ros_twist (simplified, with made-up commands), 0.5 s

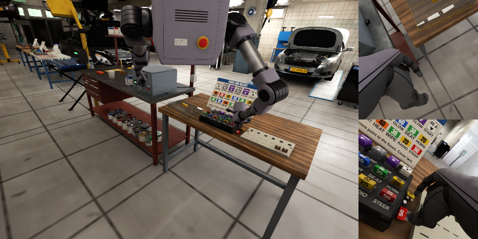R 171 -459 68, 13 -12 -98, 60 -78 17, 24, tips 15 20 124, 23 73 125, 5 44 74, -11 40 66, -27 37 59. L 598 259 217, -46 34 -82, -51 65 56, 24, tips 15 -20 124, 23 -73 125, 5 -44 74, -11 -40 66, -27 -38 59. Base. Camera -794 150 631, 88 -15 -46, -15 -99 4

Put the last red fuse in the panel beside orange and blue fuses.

right_twist: {linear: {x: -0.003, y: -0.001, z: -0.031}, angular: {x: 0.00, y: 0.00, z: 0.00}}
right_gripper: {position: 0.020}
right_thumb: {thumb_x: 0.001, thumb_y: 0.007, thumb_z: -0.001}
right_index: {index_x: 0.000, index_y: -0.007, index_z: -0.001}
right_middle: {middle_x: 0.000, middle_y: 0.000, middle_z: 0.000}
right_ring: {ring_x: 0.000, ring_y: 0.000, ring_z: 0.000}
right_little: {little_x: 0.000, little_y: 0.000, little_z: 0.000}
left_twist: {linear: {x: 0.000, y: 0.000, z: 0.000}, angular: {x: 0.00, y: 0.00, z: 0.00}}
left_gripper: {position: 0.024}
left_thumb: {thumb_x: 0.000, thumb_y: 0.000, thumb_z: 0.000}
left_index: {index_x: 0.000, index_y: 0.000, index_z: 0.000}
left_middle: {middle_x: 0.000, middle_y: 0.000, middle_z: 0.000}
left_ring: {ring_x: 0.000, ring_y: 0.000, ring_z: 0.000}
left_little: {little_x: 0.000, little_y: 0.000, little_z: 0.000}
cmd_vel: {linear: {x: 0.000, y: 0.003}, angular: {z: -0.004}}
